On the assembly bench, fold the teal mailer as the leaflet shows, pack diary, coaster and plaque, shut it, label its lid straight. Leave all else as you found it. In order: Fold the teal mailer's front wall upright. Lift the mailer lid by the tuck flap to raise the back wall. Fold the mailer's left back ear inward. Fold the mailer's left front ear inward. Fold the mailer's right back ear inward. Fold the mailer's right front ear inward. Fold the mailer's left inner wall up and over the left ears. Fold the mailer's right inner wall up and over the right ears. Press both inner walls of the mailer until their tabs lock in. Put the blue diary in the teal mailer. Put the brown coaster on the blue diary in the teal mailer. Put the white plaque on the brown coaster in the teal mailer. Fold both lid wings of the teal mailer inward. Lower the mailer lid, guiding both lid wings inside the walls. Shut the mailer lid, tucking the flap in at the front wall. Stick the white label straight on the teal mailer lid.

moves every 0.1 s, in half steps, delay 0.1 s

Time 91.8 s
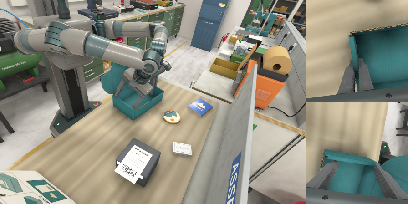C540 R479627397462591517422459547090e421559399 L514639438501600499438500422009e513573523

R489548483e503520495
R489542483e500514498
hold
hold
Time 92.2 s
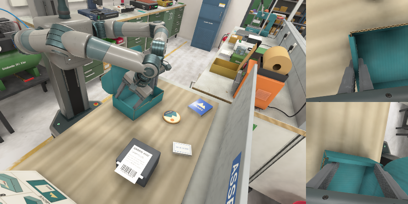C540 R479629397461590518423457547090e422560399 L514639438501600499438500422009e513573523

hold
hold
R497522493 L500522500
R505508503 L500510502504498501516
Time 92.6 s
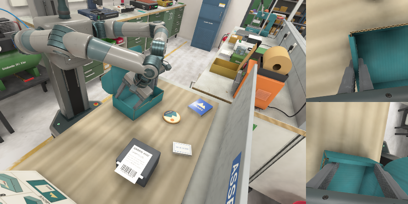C540 R479629397460590519423456547091e423561399 L514639438501600499438500422009e513573523

R510486510493500496500 L500492502
R511460515491496492500 L498468500e494478499
R506432509489480483500 L496428501e490458498
R493414503490456478500 L493412503
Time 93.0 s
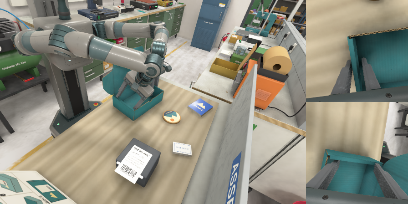C540 R480627398460590516423458547090e423560401 L514637437501600501438501422025e513573522

R489430492497430473500 L495412505
R489460483506408471500 L499426504
R492486478512396470500 L508450510
R494496478514390470500 L515474517
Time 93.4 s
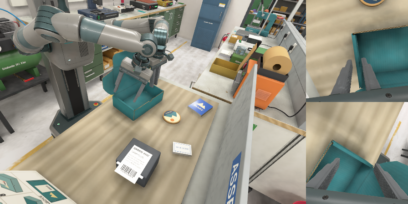C540 R479617397470596502406470514090e415547400 L514624439501600500438501421025e511565523

R494496480514388470500 L514498519
R495494485515386468500 L509518516
R495494487515386468500 L502534509
R495494487514392470500e434514435 L499542504
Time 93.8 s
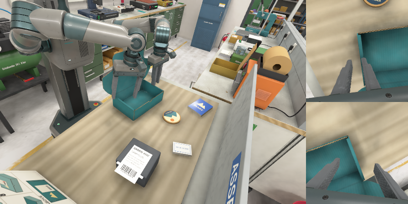C540 R479616394487599497412487454090e404543390 L516624441501600500438501421025e512564525

R494496491510422480500 L498534502500500500500
hold
L500534502
hold
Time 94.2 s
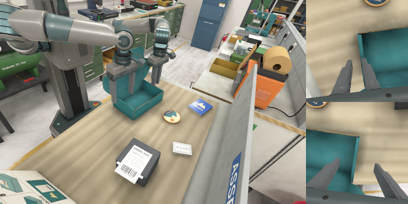C540 R478615392499600499438499422090e395544382 L516624441501600499438499421024e513566526

hold
hold
hold
hold
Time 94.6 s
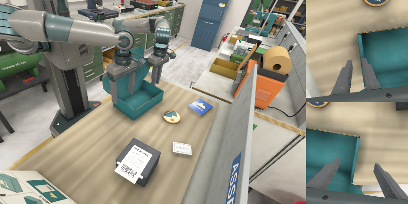C540 R478615392499600499438499421090e394545381 L516625441500600498438499421024e513566526

R500502498
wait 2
R500496498 L500528502
R500484498e502488500 L500516502e501498494
R500466500e502470500 L500498502e501480494
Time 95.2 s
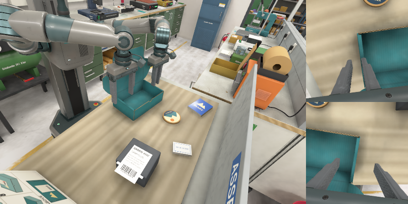C540 R478616392499600499438499421090e394545381 L516625441500600499438499421024e513566526

R500446500e502452500 L500476502e501460494
R500430502e502442502 L500450502e499446494
R498430502e504440501 L497434504e499440494
R495430503e504442501 L495430503e499438496
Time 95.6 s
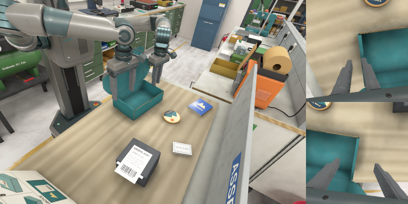C540 R479609392499600500438499421090e394538381 L517622441500600500438500421025e513561526

R495436503e506444501 L495434503e499440496
R498442502e506448499 L498442500e499444494
R498454500e507452497 L498452500e501450494
R498470502e507468497 L498470500e501468494
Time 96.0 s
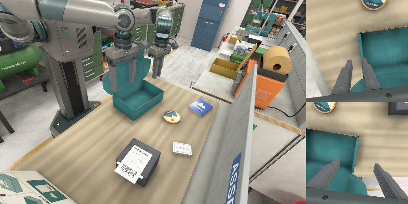C540 R478598392499600500438499421090e394528382 L516611441501600500438501421025e513551526

R498486502e506484499 L498484502
hold
hold
hold
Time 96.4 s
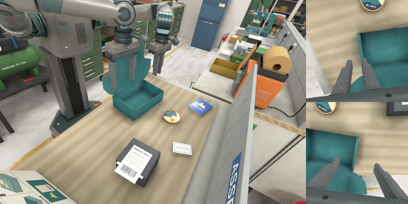C540 R478595392499600500438499421090e394523381 L516608441500600500438501421025e513546526

hold
L498498502
B502500500
B508500501
B519501503
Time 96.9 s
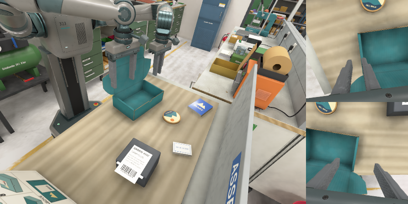C540 R478595392499600500438499421090e394523381 L516607441501600500438501421025e513546526

B530502504
B539503505
B544503506
B547503507
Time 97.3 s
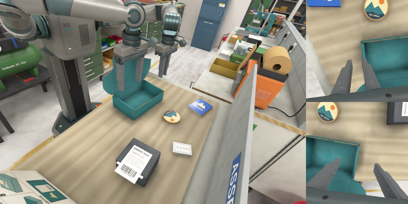C540 R489595387499600500439499421090e405524376 L526608437501600500439501421025e522546521

B545503507
B540503506
B532502505
B523501503
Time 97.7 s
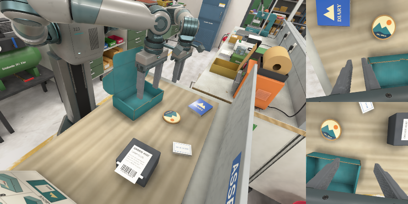C540 R507595379499600500441499420090e423523366 L544608429500600501441501420025e537546514

B512501502
hold
hold
hold
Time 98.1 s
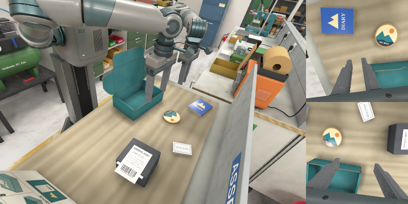C540 R513595376499600500441499419090e429523363 L549608427500600501441501419025e543546512

hold
hold
hold
hold
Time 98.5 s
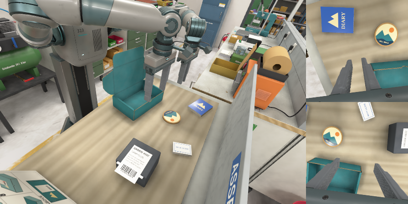C540 R513595377499600500441499419090e429523363 L549608427500600500441501419025e542546512

hold
R515510487499492496500 L508502500500516500500
R537528469495484493500 L524508495500534500500
R565548444494474489500 L541518490500560500500
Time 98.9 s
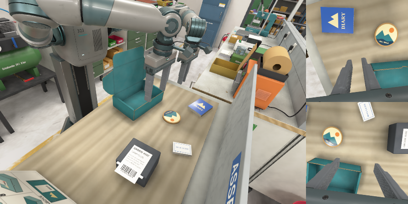C540 R513595376500600499442499419090e429523363 L549608427501600500440501420025e542546512

R586562428491466484491 L553522489500578500500
R601572415492460480500 L562526488500592500500
R608578410490456478500 L566526487500600500500
R613578409491456476500 L568526486498604500500
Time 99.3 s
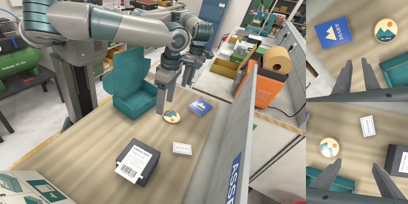C540 R525604366507600497456500410081e435532363 L557611425500600501415500447025e543550509

R610576410491456474500 L571528484498608500540
R599568418493460476500 L573526484498608500540
R582558431494466480500 L573528484500608498540
R554538456495478487500 L570526486500606498540
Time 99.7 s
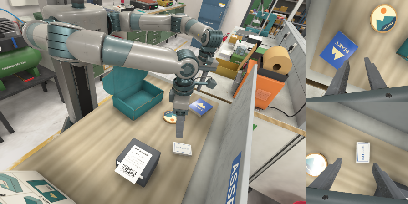C540 R543616352520598497479501402081e444547364 L569616423499600500400499503055e542555504

R527518477 L566526487500602498540
L558522487498592500528
L549516492498578498500
L530510494498552498500
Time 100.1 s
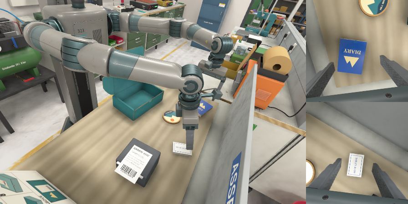C540 R550621347525597497488500401081e449554367 L580620420499600500417499556122e540559496

L515506497
R498498502
hold
hold
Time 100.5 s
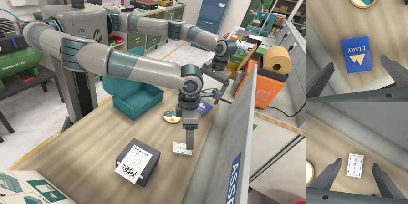C540 R550621346526597497488500401081e449554367 L584622419500600500432500573122e538560492

hold
hold
hold
R493496505 L495496505
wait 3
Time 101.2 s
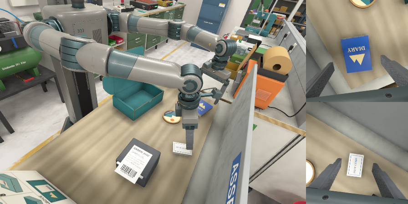C540 R550621347526597497488500401081e449554367 L584622419500600500432500573122e539560493

hold
R493524505 L496524501
R491552506 L494552501
R487580505 L494580501
R489590504 L494590501
